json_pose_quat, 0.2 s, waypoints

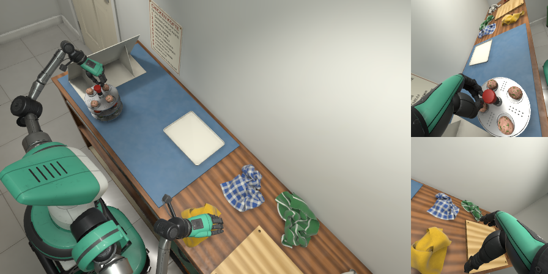R 379 -388 303, 21 -10 -97, 88 -41 24, 96, tips 15 -12 123, 21 106 124, 4 106 125, -13 107 122, -28 104 102. L 446 492 224, 2 -2 -100, -61 79 -3, 0, tips 15 -46 120, 22 -64 124, 6 -53 122, -10 -43 56, -22 -41 51. Base. Camera 116 -484 1354, 42 31 -85, 74 -65 13
{"right": {"position": [0.379, -0.388, 0.303], "rotation": [0.102, 0.837, 0.534, 0.062], "gripper": 0.096, "thumb": [0.015, -0.012, 0.123], "index": [0.021, 0.106, 0.124], "middle": [0.004, 0.106, 0.125], "ring": [-0.013, 0.107, 0.122], "little": [-0.028, 0.104, 0.102]}, "left": {"position": [0.446, 0.492, 0.224], "rotation": [0.008, -0.322, 0.946, -0.012], "gripper": 0.000, "thumb": [0.015, -0.046, 0.120], "index": [0.022, -0.064, 0.124], "middle": [0.006, -0.053, 0.122], "ring": [-0.010, -0.043, 0.056], "little": [-0.022, -0.041, 0.051]}, "base": [0.000, 0.000, 0.000]}

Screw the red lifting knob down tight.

{"right": {"position": [0.379, -0.387, 0.304], "rotation": [0.102, 0.837, 0.534, 0.060]}, "left": {"position": [0.443, 0.493, 0.222], "rotation": [0.005, -0.317, 0.948, -0.007], "thumb": [0.017, -0.052, 0.118], "index": [0.022, -0.057, 0.123], "middle": [0.005, -0.048, 0.121], "ring": [-0.011, -0.042, 0.056], "little": [-0.021, -0.040, 0.052]}}
